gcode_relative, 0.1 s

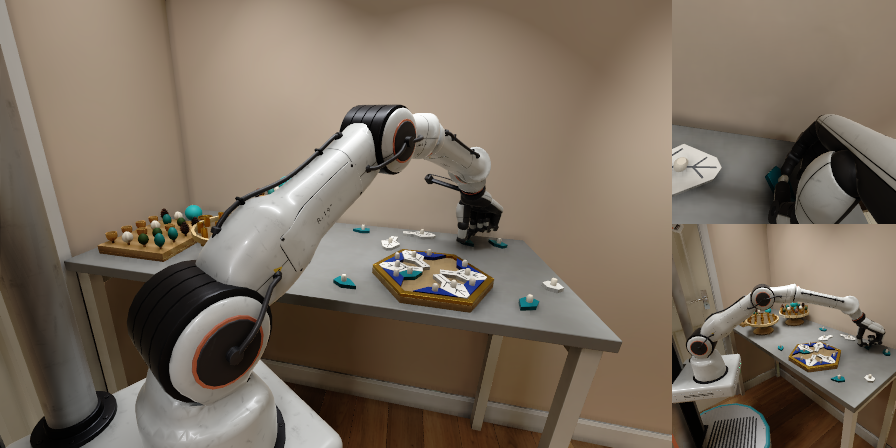R 911 42 7, 4 1 -100, 100 0 4, 0, tips 24 50 154, 26 81 156, 9 62 100, -14 57 89, -30 56 81. Base. Camera -46 -300 361, 68 66 -32, 70 -71 3

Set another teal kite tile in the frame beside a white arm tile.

G91 G1 X0.1 Y0.0 Z4.0 A0.0 B0.0 C0.0 S0.0
